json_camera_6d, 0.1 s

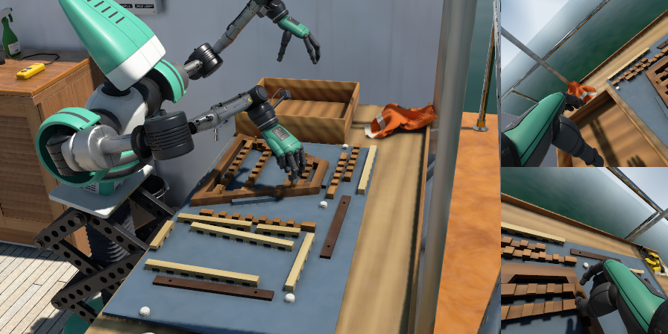R 113 10 1537, 12 84 54, 68 32 -66, 6, tips 15 30 124, 21 68 125, 6 34 76, -13 69 121, -19 33 63. L 151 -347 1820, 5 88 48, -95 -11 31, 96, tips 15 12 123, 21 -106 124, 4 -106 125, -12 -107 122, -28 -104 102. Base. Camera 1677, -6 -88 -48
{"right": {"position": [0.113, 0.010, 1.537], "rotation": [0.724, -0.444, 0.528, 0.679, 0.325, -0.658], "gripper": 0.006, "thumb": [0.015, 0.030, 0.124], "index": [0.021, 0.068, 0.125], "middle": [0.006, 0.034, 0.076], "ring": [-0.013, 0.069, 0.121], "little": [-0.019, 0.033, 0.063]}, "left": {"position": [0.151, -0.347, 1.820], "rotation": [-0.320, 0.468, -0.824, -0.946, -0.108, 0.306], "gripper": 0.096, "thumb": [0.015, 0.012, 0.123], "index": [0.021, -0.106, 0.124], "middle": [0.004, -0.106, 0.125], "ring": [-0.012, -0.107, 0.122], "little": [-0.028, -0.104, 0.102]}, "base": [0.000, 0.000, 0.000]}

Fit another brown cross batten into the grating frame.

{"right": {"position": [0.100, 0.022, 1.517], "rotation": [0.821, -0.390, 0.418, 0.556, 0.378, -0.740], "gripper": 0.006, "thumb": [0.015, 0.030, 0.124], "index": [0.021, 0.068, 0.125], "middle": [0.006, 0.034, 0.076], "ring": [-0.013, 0.069, 0.121], "little": [-0.019, 0.033, 0.063]}, "left": {"position": [0.151, -0.347, 1.820], "rotation": [-0.320, 0.468, -0.823, -0.946, -0.108, 0.306], "gripper": 0.096, "thumb": [0.015, 0.012, 0.123], "index": [0.021, -0.106, 0.124], "middle": [0.004, -0.106, 0.125], "ring": [-0.012, -0.107, 0.122], "little": [-0.028, -0.104, 0.102]}, "base": [0.000, 0.000, 0.000]}
